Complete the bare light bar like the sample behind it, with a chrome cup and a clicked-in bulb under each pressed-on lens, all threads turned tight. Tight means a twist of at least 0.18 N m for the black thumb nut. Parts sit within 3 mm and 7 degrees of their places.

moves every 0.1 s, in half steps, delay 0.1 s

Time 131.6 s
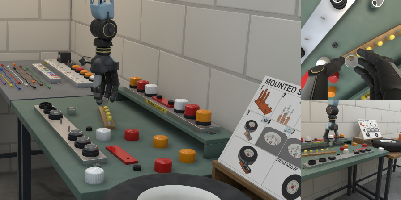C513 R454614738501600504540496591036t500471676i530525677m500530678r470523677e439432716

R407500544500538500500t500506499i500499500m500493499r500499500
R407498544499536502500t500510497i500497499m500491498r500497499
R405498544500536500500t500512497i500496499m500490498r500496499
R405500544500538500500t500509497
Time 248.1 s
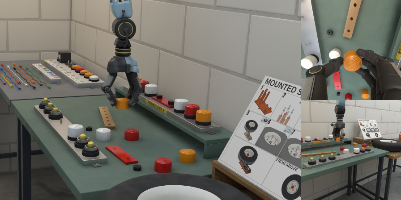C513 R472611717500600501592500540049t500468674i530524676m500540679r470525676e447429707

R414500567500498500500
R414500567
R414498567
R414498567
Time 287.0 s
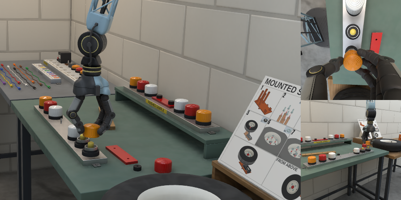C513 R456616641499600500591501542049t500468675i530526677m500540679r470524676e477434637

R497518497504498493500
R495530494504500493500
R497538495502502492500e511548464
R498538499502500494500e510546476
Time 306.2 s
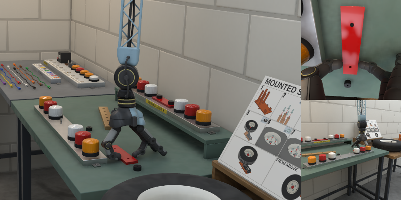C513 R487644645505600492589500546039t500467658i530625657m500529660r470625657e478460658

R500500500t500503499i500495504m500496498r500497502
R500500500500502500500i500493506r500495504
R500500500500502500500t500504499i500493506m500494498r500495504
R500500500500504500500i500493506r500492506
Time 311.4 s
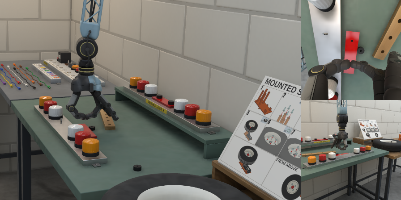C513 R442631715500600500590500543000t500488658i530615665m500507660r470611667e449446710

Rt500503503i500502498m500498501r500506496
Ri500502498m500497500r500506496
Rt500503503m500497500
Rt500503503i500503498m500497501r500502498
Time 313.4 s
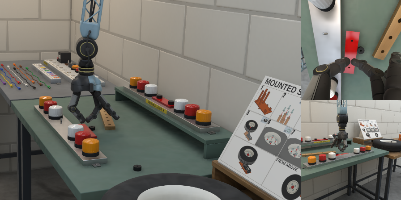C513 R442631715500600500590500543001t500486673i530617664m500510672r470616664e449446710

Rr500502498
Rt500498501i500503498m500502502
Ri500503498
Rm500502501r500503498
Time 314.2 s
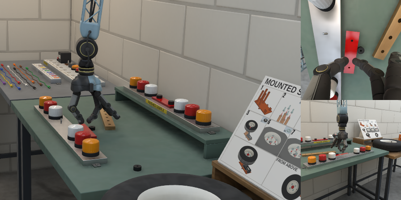C513 R442631715500600500590500543009t500482676i530616664m500514676r470619662e449446710

R500512500i500503498m500501501
R500520500m500501501r500503498
R502524501i500502498m500501501r500503498
R500522500i500502498
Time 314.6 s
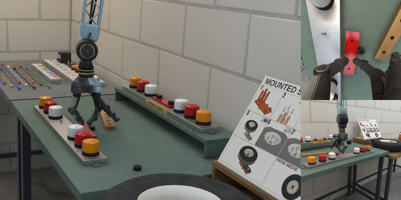C513 R442633715500600500590500543011t500482676i530618663m500516677r470617664e449449710

R500518500r500502498
R500512500i500503498
R501508498i500503498
Rr500503498
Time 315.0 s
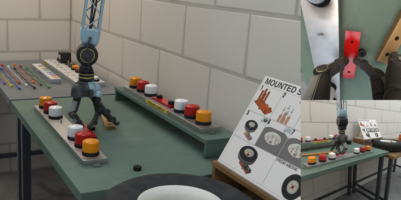C513 R442637715500600500590500543011t500482675i530616665m500517678r470618663e449453710

Ri500502498
Rm500500501
Rr500502498
Ri500503498r500502498
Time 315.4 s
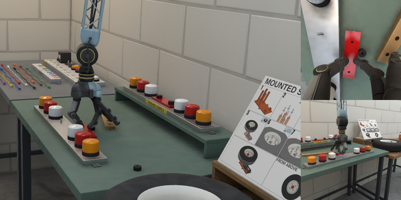C513 R442637715500600500590500543011t500482675i530616664m500516678r470620661e450453710

R501504498i500503498m500500501r500503497
R504500495r500505496
R505500489i500502498m500501500r500505496
R507502483
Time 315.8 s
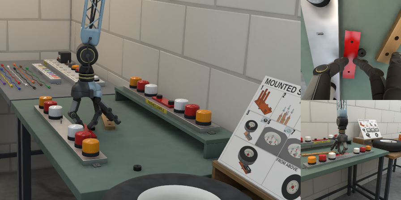C513 R443637715500600500590500543011t500481676i530618663m500516678r470623659e450452710

R508502480m500503499
R512502476i500503498r500502498
R513502477i500503498m500501500
R500500500m500499500
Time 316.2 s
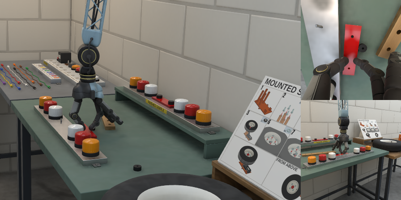C513 R445637711500600500590500543013t500482676i530616664m500518678r470625656e453453706

Ri500502498r500502498
Ri500502498m500499500r500502498
Rr500502498
Ri500503498r500502498
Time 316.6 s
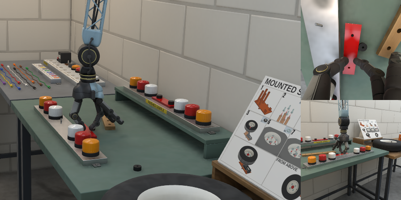C513 R445637711500600500590500543012t500482676i530617664m500517678r470627655e453452706

Ri500503498
hold
R500502500i500502498
R501504498
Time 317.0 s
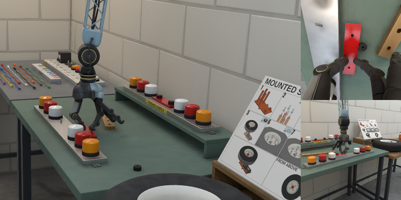C513 R445637711500600500590500543012t500482676i530618663m500517678r470629653e453452706

R501504496
R504504493i500503498
R509504486i500503498
R510504480
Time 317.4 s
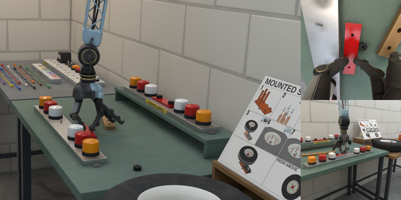C513 R445637710500600500590500543012t500482675i530618663m500517678r470629653e454453705

R512504476i500502498
R512502474
R512502474
R510504482i500503498
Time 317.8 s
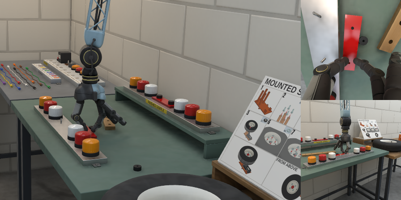C513 R447637706500600500590500543012t500482675i530617663m500517678r470629653e457453702

Ri500503498
hold
Ri500502498
hold
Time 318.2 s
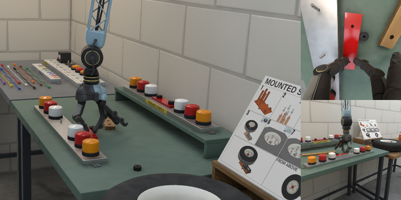C513 R449637704500600500590500543012t500482675i530618662m500517678r470629653e458453700

R501498498
R500490500i500503498
R506482506i500503498
R518474516
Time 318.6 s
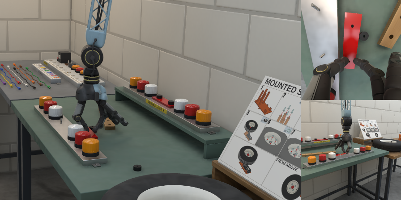C513 R449636704500600500590500543012t500482676i530617663m500517678r470629653e458452700

R533478529i500502498
R546490540
R549498545
R546498542i500503498
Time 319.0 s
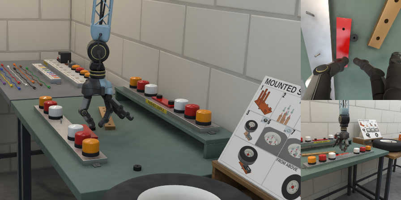C513 R455632710500600500590500543012t500482676i530618663m500517678r470629653e454448704

R538498533
R530500524
R521500519i500502498
R515500513i500502498
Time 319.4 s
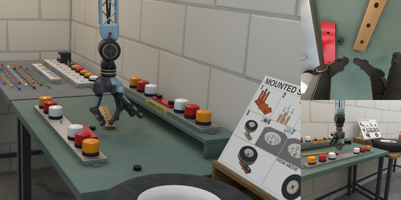C513 R464632717500600500590500543012t500482676i530620661m500517678r470629653e450448709

R506500506i500503497
Ri500505496
Ri500505496
hold
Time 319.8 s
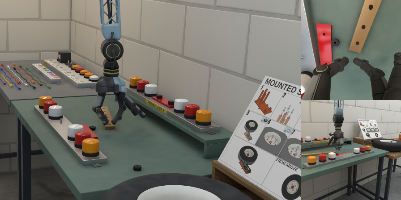C513 R466632719500600500590500543012t500482676i530623658m500517678r470629653e449449710

Rt500497500m500503500
Rt500494500i500502498
Rt500490502m500507502
Rt500490502i500502498m500507502
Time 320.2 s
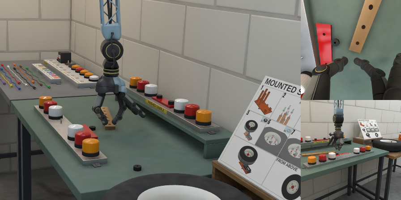C513 R466632719500600500590500543018t500478676i530626656m500519678r470629653e449449710

Rt500490502i500502498m500507502
Rt500490502i500502498m500507502
Rt500490502m500507502
Rt500489501m500507501
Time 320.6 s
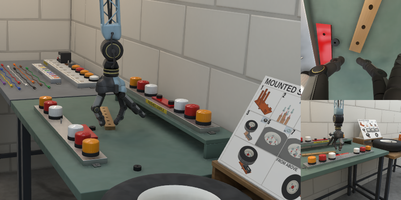C513 R466632719500600500590500543037t500467678i530628654m500528680r470629653e449449710

Rt500489501m500507501
Rt500489501m500507501
Rt500489500m500507501
Rt500489500m500507501
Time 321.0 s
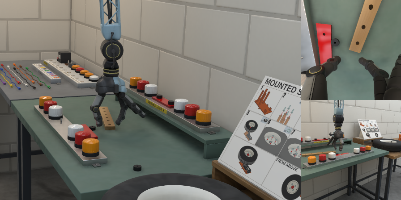C513 R466632719500600500590500543059t500454680i530628653m500537682r470629653e449449710

Rt500489500m500507501
Rm500507501
Rt500491501m500510501r500499501
Rt500480501i500498502m500525500r500498502
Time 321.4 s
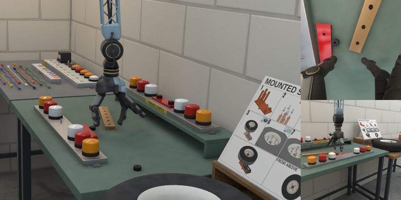C513 R466632719500600500590500543078t500444680i530628653m500545683r470629653e449449710

Rt500471498i500497503m500540496r500496503
Rt500469496i500496503m500535496r500497503
Rt500478495m500524495r500498502
Rm500512497
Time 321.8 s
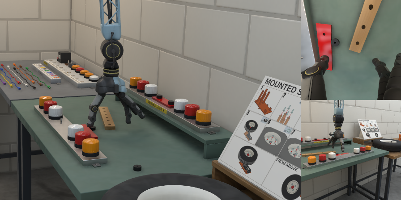C513 R466632719500600500590500543143t500416679i530625657m500582681r470626656e449449710

Rt500496498m500506498
Rt500496499i500501500
Rt500498499
R500504500
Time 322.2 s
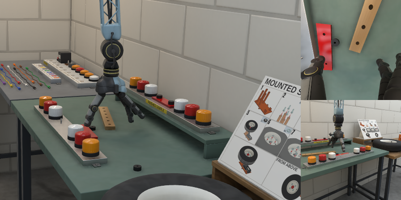C513 R466632719500600500590500543152t500408676i530625656m500590678r470625657e449449710

R501512498
R501520498
R500522500t500499500
R500518500
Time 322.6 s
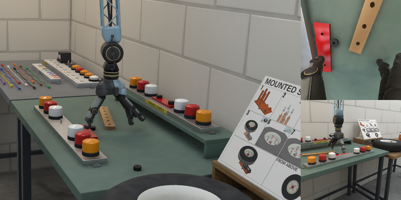C513 R466636719500600500590500543152t500408676i530625657m500590678r470625657e450452710

R500512500
R500508500
hold
hold
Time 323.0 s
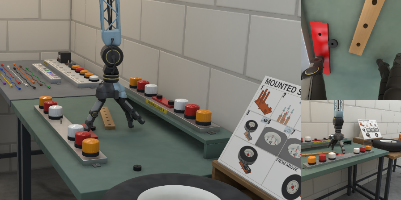C513 R466638719500600500590500543152t500407676i530625657m500590678r470625657e450454710

Rt500501500
R500502500
R501504498
R501504496
R504502493t500501501
R506502487
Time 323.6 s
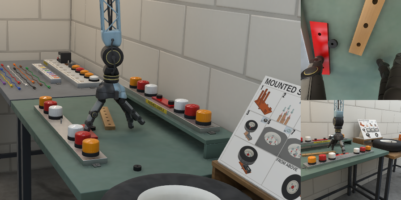C513 R466638719500600500590500543152t500407675i530625657m500590678r470625657e450455710

R510502480
R515502471t500502501
R516502467t500503501
R517502466
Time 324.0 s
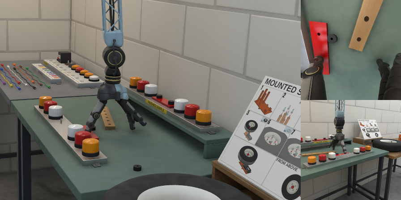C513 R468638714499600500590501543152t500406675i530625657m500590678r470625657e454455705

R516502467t500503501
R515502471
R514502475
R509502484
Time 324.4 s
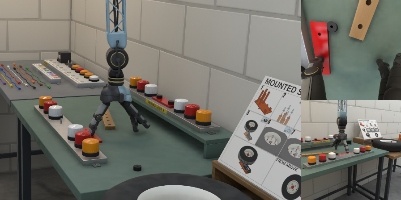C513 R471638708499600500590501543152t500407676i530625657m500590678r470625657e457455701

hold
Rt500502501
hold
hold
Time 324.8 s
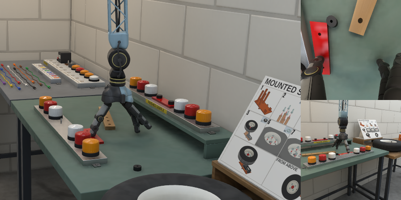C513 R473638706499600500590501543152t500407676i530625657m500590678r470625657e459455699

R503502497
R504502493
R510502487
R516502482
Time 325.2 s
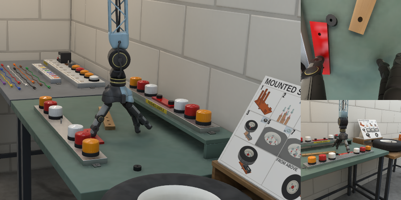C513 R473638705499600500590501543152t500407676i530625657m500590678r470625657e459454699

R524502484
R531502493
R536502505
R534502511t500503502
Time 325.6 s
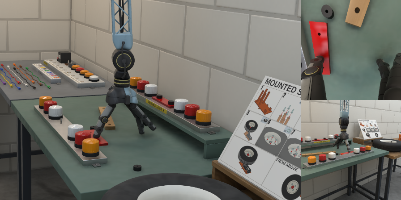C513 R479638703499600500590501543152t500407676i530625657m500590678r470625657e461455696

R532500512
R526500512
R520502508
R513502504
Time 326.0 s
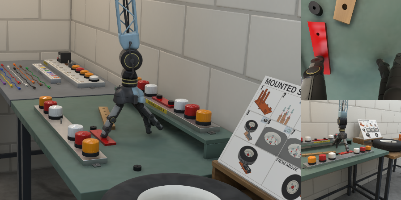C513 R484638705499600500590501543152t500407676i530625657m500590678r470625657e460456697

R508498502t500504501
R502494501
R500484500
R500476500
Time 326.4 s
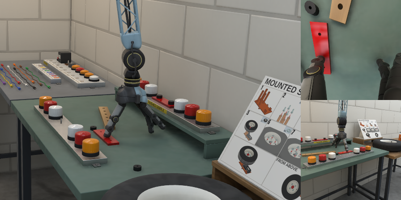C513 R486637706499600500590500543152t500409677i530625657m500590678r470625657e460456697

R500478500t500498499
R498486499t500497499
R500492500
hold
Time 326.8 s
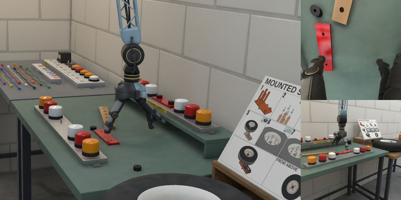C513 R486633706500600500590500543152t500409677i530625657m500590678r470625657e460452696

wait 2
Rt500503500m500497500
R500500500500502500500t500507500m500493500
Rt500510500m500491500
R500500500500502500500t500511499m500490499
